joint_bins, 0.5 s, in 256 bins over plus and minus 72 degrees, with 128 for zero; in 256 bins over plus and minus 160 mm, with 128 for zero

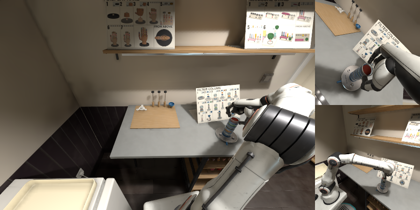R joints 62 21 81 14 85 -110, 455 -457 1068, 1 0 -100, 98 22 1, 34, tips 22 29 163, 22 105 165, 9 64 89, -15 61 80, -31 60 72. Torso joints 469. Base. Camera 28 139 1553, 81 -14 -57, -17 -99 0

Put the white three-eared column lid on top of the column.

128 127 122 124 134 129 71 130 126 129 128 129 129 128 128 138 128 125 136 128 125 135 128 128 128 128
